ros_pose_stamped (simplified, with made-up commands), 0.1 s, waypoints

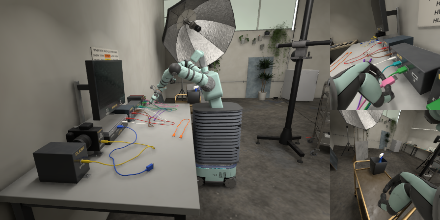R 441 -409 142, 29 -41 -87, -82 -57 0, 0, tips 14 32 91, 16 47 91, 5 37 62. L 601 253 56, 56 5 -83, 7 -100 -2, 5, tips 16 -27 91, 15 -51 91, 6 -38 52. Base. Camera 315 1719 423, 10 -96 -27, -100 -9 -2
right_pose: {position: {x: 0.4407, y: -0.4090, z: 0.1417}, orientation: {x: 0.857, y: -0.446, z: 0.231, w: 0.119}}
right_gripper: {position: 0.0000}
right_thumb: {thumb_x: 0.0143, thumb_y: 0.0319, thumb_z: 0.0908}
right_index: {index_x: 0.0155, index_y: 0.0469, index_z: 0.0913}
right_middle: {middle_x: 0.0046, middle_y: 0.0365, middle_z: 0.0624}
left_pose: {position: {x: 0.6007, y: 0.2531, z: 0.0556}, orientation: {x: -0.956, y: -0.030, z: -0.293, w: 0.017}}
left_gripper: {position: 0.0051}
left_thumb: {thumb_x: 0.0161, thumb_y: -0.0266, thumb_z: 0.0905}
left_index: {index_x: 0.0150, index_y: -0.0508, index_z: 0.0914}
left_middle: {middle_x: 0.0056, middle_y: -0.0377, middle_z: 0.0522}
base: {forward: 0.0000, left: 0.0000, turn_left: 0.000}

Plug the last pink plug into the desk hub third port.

right_pose: {position: {x: 0.4403, y: -0.4089, z: 0.1419}, orientation: {x: 0.857, y: -0.446, z: 0.231, w: 0.120}}
right_gripper: {position: 0.0008}
right_thumb: {thumb_x: 0.0142, thumb_y: 0.0321, thumb_z: 0.0907}
right_index: {index_x: 0.0145, index_y: 0.0471, index_z: 0.0922}
right_middle: {middle_x: 0.0047, middle_y: 0.0367, middle_z: 0.0624}
left_pose: {position: {x: 0.6232, y: 0.2525, z: 0.0461}, orientation: {x: -0.956, y: -0.003, z: -0.292, w: 0.005}}
left_gripper: {position: 0.0000}
left_thumb: {thumb_x: 0.0178, thumb_y: -0.0494, thumb_z: 0.0754}
left_index: {index_x: 0.0200, index_y: -0.0300, index_z: 0.0755}
left_middle: {middle_x: 0.0056, middle_y: -0.0372, middle_z: 0.0521}
base: {forward: 0.0000, left: -0.0006, turn_left: 0.000}
